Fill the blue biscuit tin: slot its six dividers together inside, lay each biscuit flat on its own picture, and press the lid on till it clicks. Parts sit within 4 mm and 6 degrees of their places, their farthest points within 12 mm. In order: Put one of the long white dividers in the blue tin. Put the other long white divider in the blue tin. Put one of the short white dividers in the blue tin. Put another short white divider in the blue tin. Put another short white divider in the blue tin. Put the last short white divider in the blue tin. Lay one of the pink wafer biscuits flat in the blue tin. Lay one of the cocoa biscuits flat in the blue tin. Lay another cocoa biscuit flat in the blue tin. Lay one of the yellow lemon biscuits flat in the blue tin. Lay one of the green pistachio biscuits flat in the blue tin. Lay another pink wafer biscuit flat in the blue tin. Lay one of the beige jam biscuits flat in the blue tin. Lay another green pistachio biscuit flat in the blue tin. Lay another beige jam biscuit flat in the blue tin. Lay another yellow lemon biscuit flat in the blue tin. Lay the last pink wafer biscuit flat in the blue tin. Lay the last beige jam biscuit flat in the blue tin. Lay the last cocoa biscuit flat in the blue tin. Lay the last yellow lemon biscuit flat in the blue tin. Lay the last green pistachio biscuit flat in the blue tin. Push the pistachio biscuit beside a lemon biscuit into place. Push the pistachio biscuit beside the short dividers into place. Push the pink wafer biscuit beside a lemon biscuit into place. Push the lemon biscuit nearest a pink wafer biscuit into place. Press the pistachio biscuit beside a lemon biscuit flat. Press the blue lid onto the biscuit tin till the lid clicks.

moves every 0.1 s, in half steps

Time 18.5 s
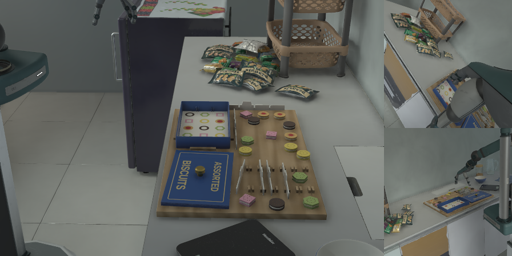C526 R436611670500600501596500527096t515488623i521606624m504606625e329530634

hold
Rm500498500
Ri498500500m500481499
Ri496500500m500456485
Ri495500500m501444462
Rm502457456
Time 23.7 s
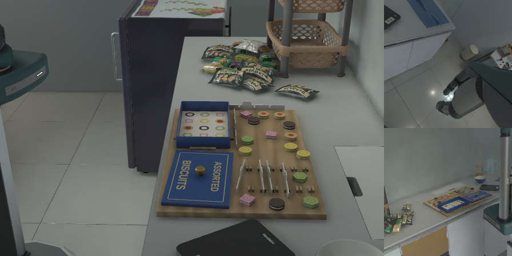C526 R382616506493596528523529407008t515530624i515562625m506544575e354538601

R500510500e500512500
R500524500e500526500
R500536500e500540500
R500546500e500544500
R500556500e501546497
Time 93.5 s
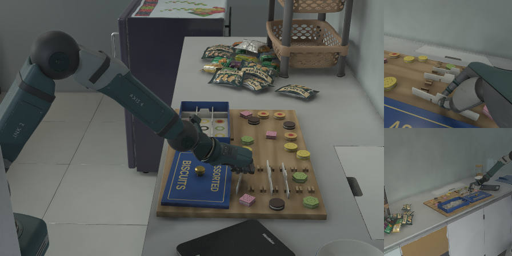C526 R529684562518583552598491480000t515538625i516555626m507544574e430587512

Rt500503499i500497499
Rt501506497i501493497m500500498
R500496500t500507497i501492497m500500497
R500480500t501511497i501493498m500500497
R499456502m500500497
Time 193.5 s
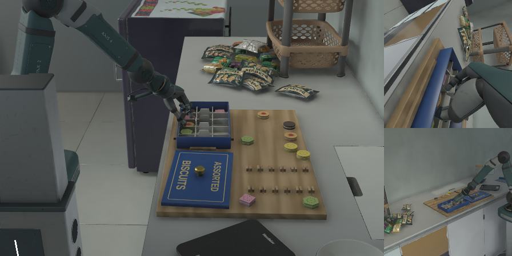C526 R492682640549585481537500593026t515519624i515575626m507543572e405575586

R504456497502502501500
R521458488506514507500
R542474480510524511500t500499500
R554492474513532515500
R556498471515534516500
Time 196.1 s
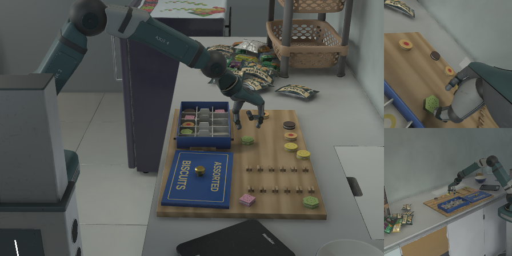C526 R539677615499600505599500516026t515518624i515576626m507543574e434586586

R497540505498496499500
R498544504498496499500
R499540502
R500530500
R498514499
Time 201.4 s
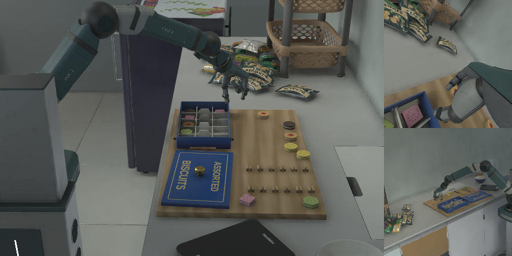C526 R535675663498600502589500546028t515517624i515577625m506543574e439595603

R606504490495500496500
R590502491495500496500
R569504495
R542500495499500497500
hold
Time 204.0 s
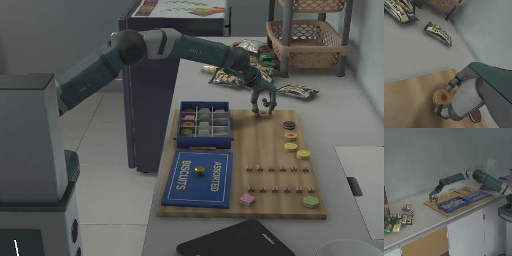C526 R556687661501600499589500546019t515523624i515572625m506543572e454613607

R492442494
R482424483
R462432463500502500500
R441462442499504502500
R425488429499504502500
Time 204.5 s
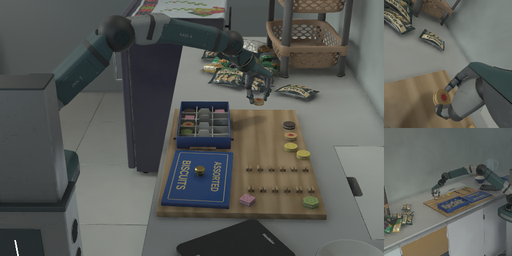C526 R550673656501600499589499545019t515523624i515571625m506543570e445600602

R420498425499506502500
R419500422500506500500
R421500423500506500500
R422500422497506501500
R422500422499506502500
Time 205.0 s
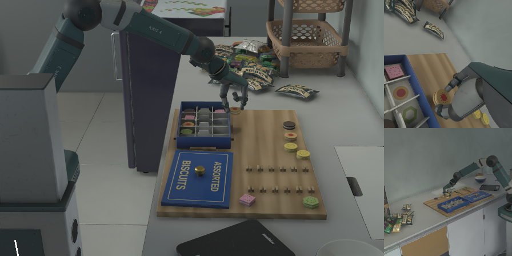C526 R528672635502600498592499540019t515524624i515571625m506543570e427583590

R422500422499508502500
R422500422499510502500
R427506429499508502500
R437516435499508502500
R456526453499506502500
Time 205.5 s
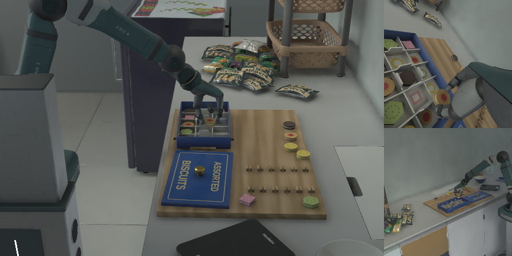C526 R508673616502600498594499533019t515524624i515571625m506543570e409576582

R477534474
R493538490
R501536498499500502500
R501526498
hold
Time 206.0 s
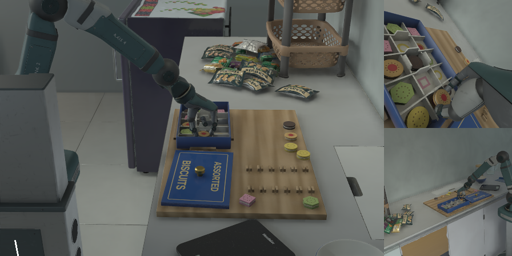C526 R505682613501600498595500531018t515524624i515571625m506543570e411576582

hold
hold
R502500501t500501500i500499500
Rt500499500i500500501
Rt500498500i500502500
Rt500496500i500504500
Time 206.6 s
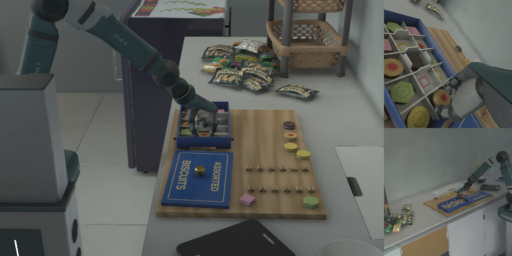C526 R505682613501600498595500531021t515522624i515572626m506543570e411576582

Ri500503499
Rm500500501
Rm500500503
Rt500499500
R500488500m500500503
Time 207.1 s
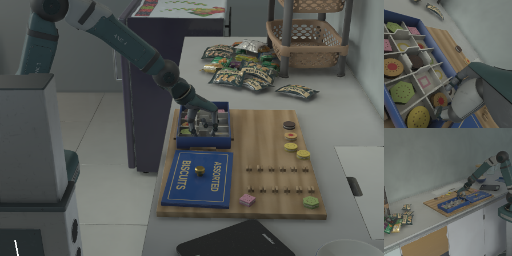C526 R505682613501600497595500531024t515520624i515575625m506543572e411576582

R500468500
R517458497500502500500
R550464492500506500500
R580482489500508500500t500498500i500502500
R597494486500508500500
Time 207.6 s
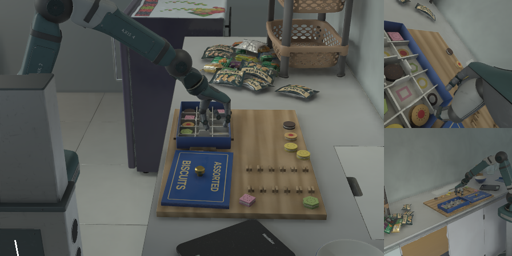C526 R514675612501600498596500528025t515519624i515575625m506543574e414577582

R600500485500508500500
R602502484501508498500
R604504485501508498500
R602504484501508498500
R602504484501508498500
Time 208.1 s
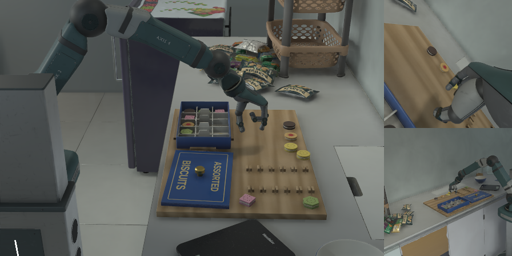C526 R543675608500600498598501521027t515518624i515577625m506543574e434586584

R604502485501506498500
R601502483501506498500
R595502485501506498500
R578502488
R558502490501502498500
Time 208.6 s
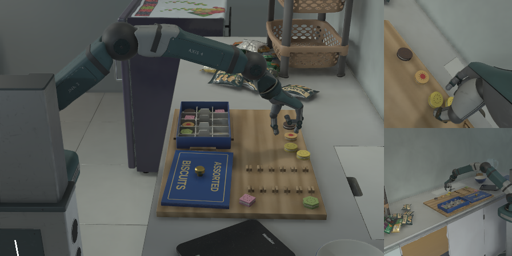C526 R567676605500600499599501516027t515518624i515577625m506543574e452602584

R536500495501502498500
hold
R503500499
hold
hold
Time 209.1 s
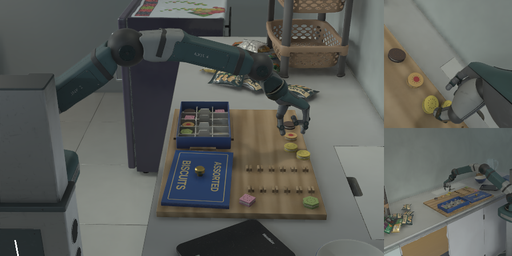C526 R570676604500600499599500515027t515518624i515577625m506543574e456606584

R499514502
R497528501
R496542500
R496544498
R498538499
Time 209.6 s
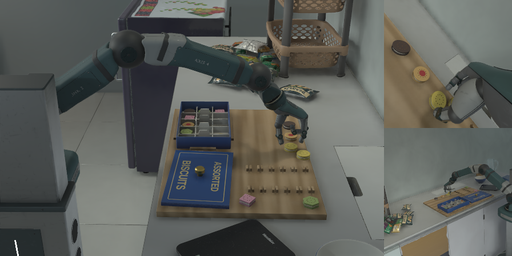C526 R569684604500600499599500515027t515518624i515577625m506543574e457607585

R500528500
R500516500
hold
hold
Rt500506500i500495500
Rt500512500i500489500
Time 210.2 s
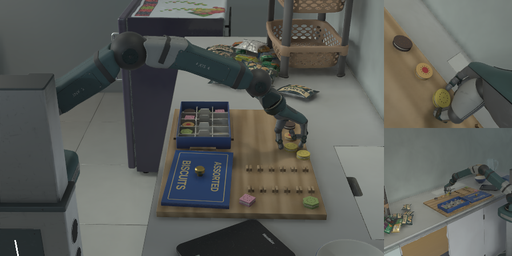C526 R569687604500600499599500515026t515518624i515576625m506543574e458609585

Ri500488500
Rt500501500i500497500
R500496500m500500499
R500478500t501501499m500500498
R497456501t501505499i501496499m500500497
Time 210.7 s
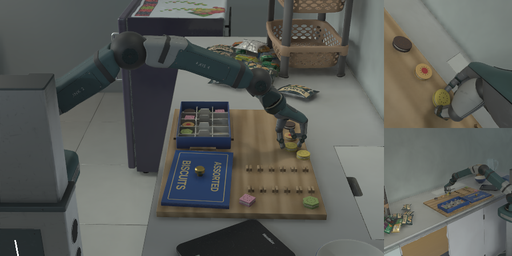C526 R570686604500600499599500515021t515522624i515571626m506543573e457608585

R487434509500498500500
R473424520500496500500
R448444540500492500500
R425476556500488500500
R414496566499486502500
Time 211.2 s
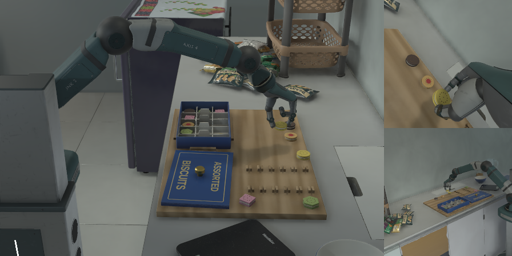C526 R560672611501600499598499521019t515523624i516571625m506543571e448597586

R413500568499486502500
R413500568499484502500
R412500569500484500500
R412500569500484500500
R413500568499484502500
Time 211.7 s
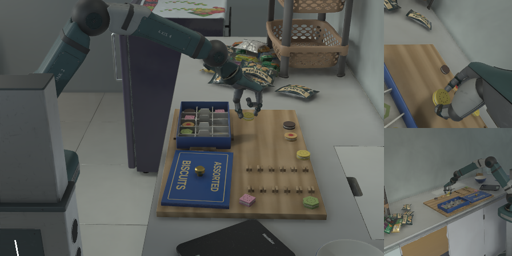C526 R537672628501600498594499534018t515523624i516571625m506543571e433587590

R415500568499482502500
R414500570499482502500
R412500569500482500500
R413500568500482500500
R423510561499482502500
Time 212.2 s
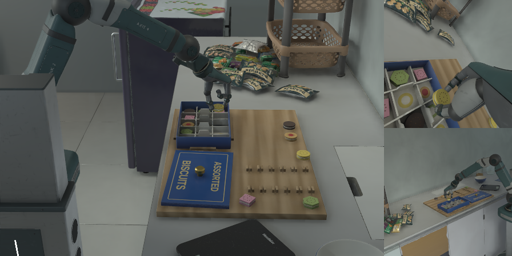C526 R517672643502600498588499547018t515524624i516571625m506543571e421581592

R439522551499486502500
R462532533
R482536516502496501500
R495536506
R499532502
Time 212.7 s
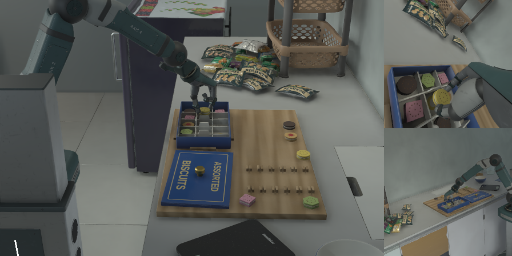C526 R506680652501600498583500555018t515524624i516570625m506543571e420581594

R499518502
R500506500
R500500500500500500500
hold
Rt500502500m500500499
Rt500501500i500499500
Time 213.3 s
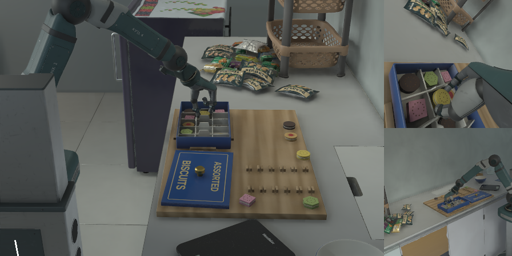C526 R506682652501600498584500555018t515524624i516570625m506543571e421582595

Rt500499500i500501500m500500501
Rt500497500i500504500m500500501
Rt500497500
hold
Rt500498500m500500501
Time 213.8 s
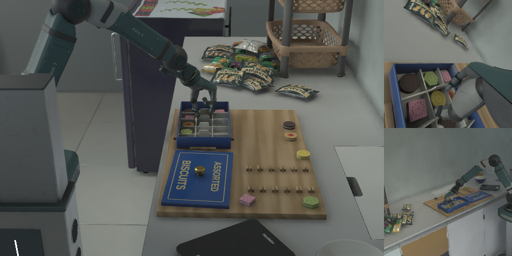C526 R506682652501600498584500555023t515521624i516574625m506543571e421582595

Rt500498500m500500502
R500496500m500500503
R500476500
R502456492500502500500
R509458458502510501500
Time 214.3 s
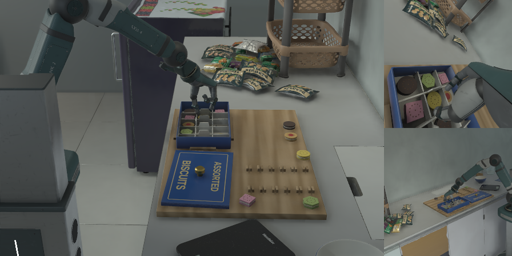C526 R507678651501600498584500555025t515519624i516574625m506543574e419580593

R518474420502520501500t500501500
R522490396502526501500t501503500i500498500m500500499
R524498388502528501500t500501500i499500500m500501500
R526502384502528501500t500503500i500497500m500500499
R526502382502528501500t500499500i499500500m500500501
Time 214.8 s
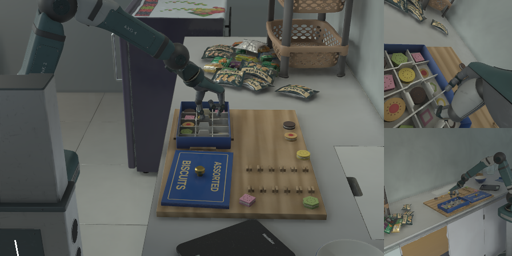C526 R512674627500600501593499535023t515521624i515574625m506543573e415578585

R526502384502530501500m500500501
R526502382502530501500i500501500
R527502380502530501500
R527502380502530501500
R525502381502530501500
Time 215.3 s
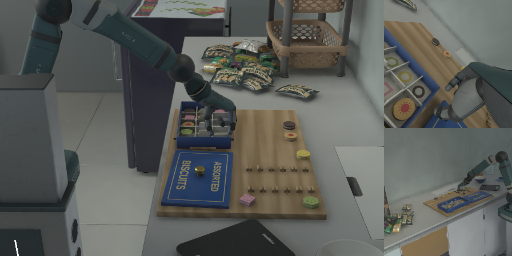C526 R517675601500600503599500512024t515520624i515574625m506543574e415577579

R525502381502530501500
R526502379503528499500
R526502379503528499500
R526502379503528499500
R525502381503528499500
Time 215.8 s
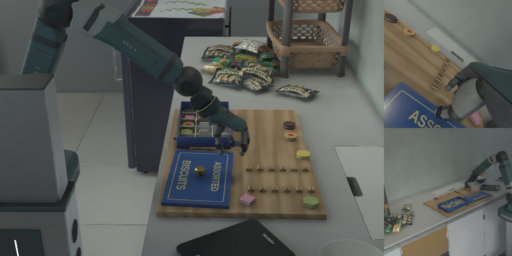C526 R525675570501600507599500484024t515520624i515574625m506543574e419578573

R523502380503526499500
R522502382503526499500
R523502385501524498500
R521502395501522498500
R515502416501518498500
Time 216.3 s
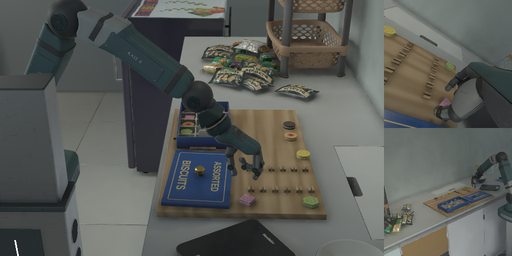C526 R530676544503600508593500464024t515520624i515574625m506543574e426582565

R509500438501512498500
R505500467500506500500
R501500487
hold
hold
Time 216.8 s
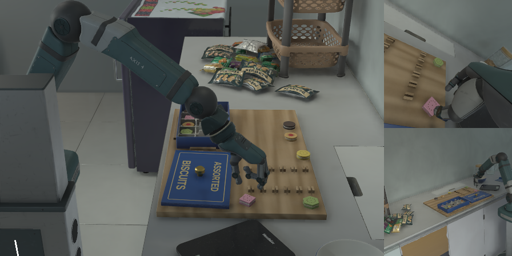C526 R532676534504600509590500457024t515520624i515574625m506543574e428583562

R496516503498498499500
R495530506497496501500
R497540507
R497540505
R498538504
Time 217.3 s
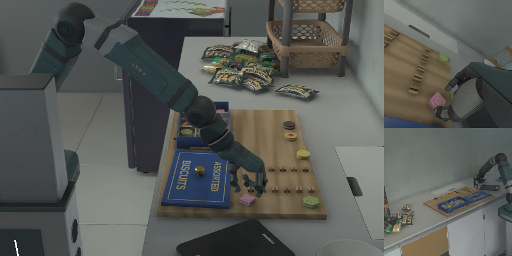C526 R531683534503600508591500459024t515520624i515574625m506543574e430585562

R499530502
R500516500
hold
hold
Rt500512500i500489500
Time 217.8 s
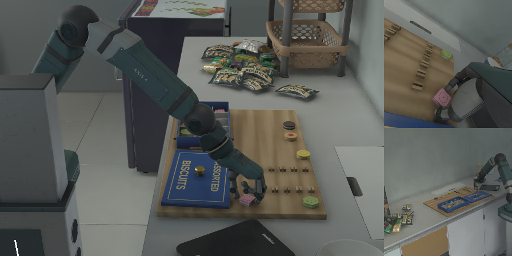C526 R531687535504600508591500459023t515520624i515574625m506543574e432586561

hold
Rt500511500i500488500
Rt500501499i500498499m500500499
R500490500m500500497
R500468500
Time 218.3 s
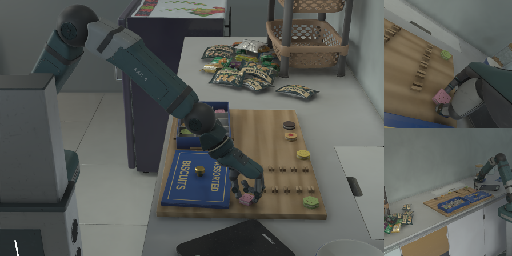C526 R531686535503600508591500459015t515525624i515568625m506544572e431586561

R498440510500498500500t501505499i501496499m500500497
R493422525500496500500
R487432551500492500500
R478464580503488499500m500500499
R472490602503486499500
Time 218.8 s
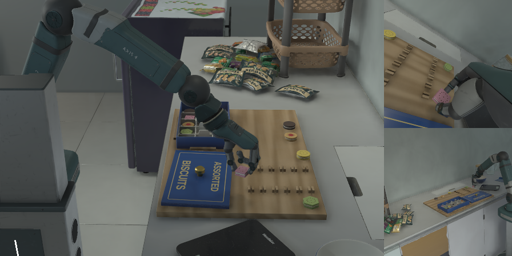C526 R529672544504600509593500464014t515527624i516567625m506544570e422580566

R469500609503484499500
R471500610503484499500
R471500610504482500500
R472500611504482500500
R470500612504480500500
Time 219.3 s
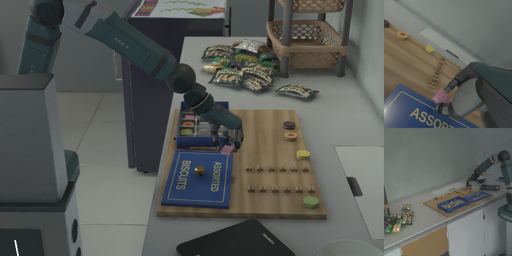C526 R520672574503599512598499480013t515527624i516567625m506544570e414577573

R470500612504480500500
R472500613504480500500
R472500613504480500500
R471500614504478502500
R470500612504478502500
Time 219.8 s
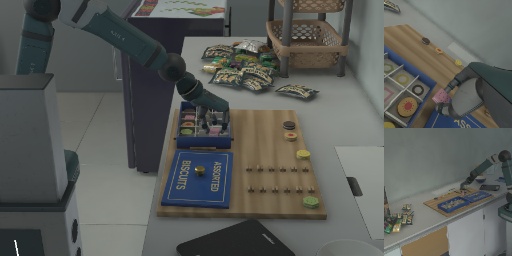C526 R512672602500599514600500498013t515527624i516567625m506544570e409575578

R470500612504478500500
R471504608504480500500
R474512598504482500500
R480524575504486502500
R489534543
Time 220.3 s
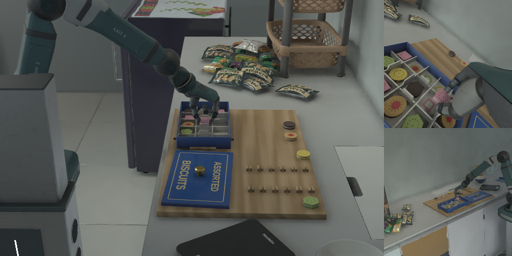C526 R506676624498599516599500513013t515527624i516567625m506544570e409576582

R494538517
R497536505
R498528504
hold
hold
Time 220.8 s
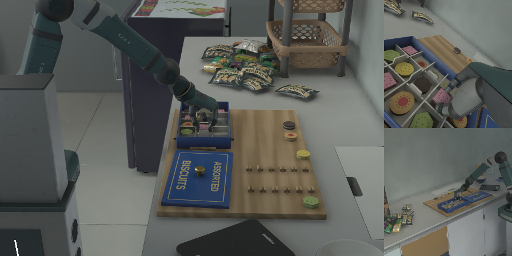C526 R506682625497598517599500513013t515527624i516567625m506544570e413577584

hold
Rt500502500i500498500
Rt500501500i500499500
Rt500498500i500502500
Rt500496500i500504500
hold
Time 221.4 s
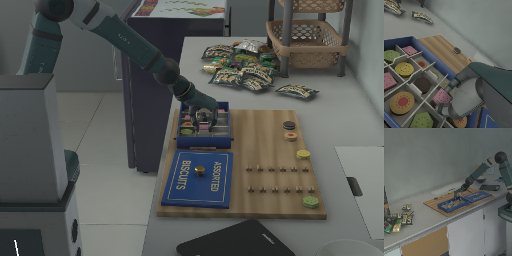C526 R506682625497598517599500513015t515526624i516568625m506544570e413577584

Ri500502500m500500501
Rt500498500m500500502
Rm500500503
R500488500m500500503
R500468500
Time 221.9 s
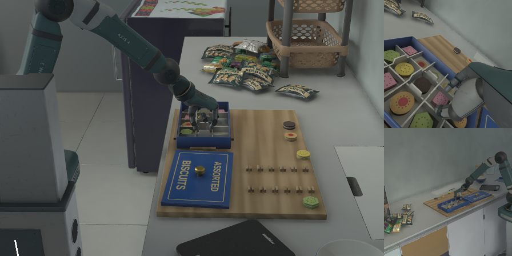C526 R506681625497598517599500513020t515522624i516571625m506543572e413577584

R519458498496496498500i499501500m500500502
R554464499489488495500
R585482498484484492500t500495500i499506500
R600496498482480492500i500505500
R604500496480480491500
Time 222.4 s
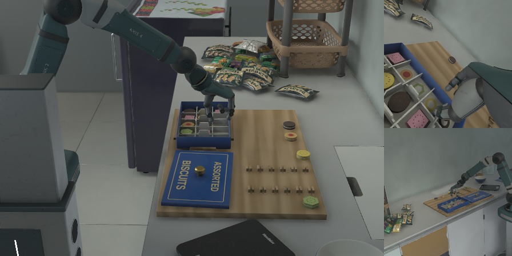C526 R521675625500600507597498523025t515519624i515575625m506543574e420580586

R604502496480478491500
R605504494480478491500
R605504494480478491500
R604504496480478491500
R605504496480476491500
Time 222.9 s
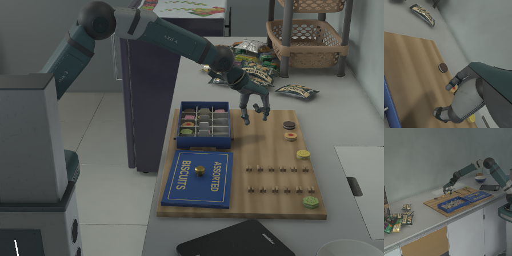C526 R548675623508599490590498543028t515517624i515577625m506543574e440592590

R602504495480478491500
R595504496480478491500
R580502498485482491500
R561502498488486492500
R537500497494492495500
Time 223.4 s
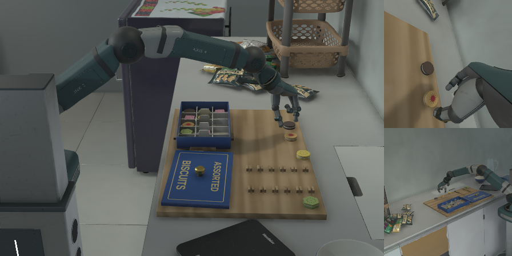C526 R569676622516596477582500557028t515517624i515577625m506543574e456609592

hold
R503498499
R500498500500500500500
hold
hold
